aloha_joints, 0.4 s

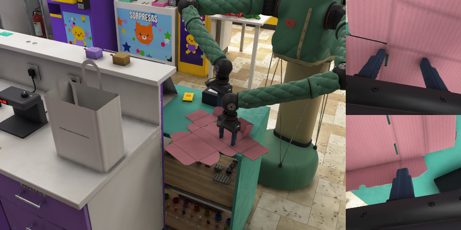R joints 96 31 -114 101 88 -68 78, 772 -71 94, 4 0 -100, -14 -99 -1, 0. L joints 79 25 -97 74 83 -76 43, 913 87 16, 0 0 -100, -14 -99 0, 68. Torso joints 691. Base. Camera 2070 834 996, -61 -59 -53, -69 72 0
[1.381, 0.436, -1.698, 1.294, 1.451, -1.318, 0.747, 0.62, 1.669, 0.542, -1.985, 1.767, 1.535, -1.180, 1.361, 0.00, 0.691, 0.000, 0.000, 0.000]

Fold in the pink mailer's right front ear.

[1.372, 0.429, -1.700, 1.279, 1.448, -1.310, 0.739, 0.62, 1.702, 0.597, -2.094, 2.044, 1.088, -1.134, 1.741, 0.00, 0.687, 0.000, 0.000, 0.000]
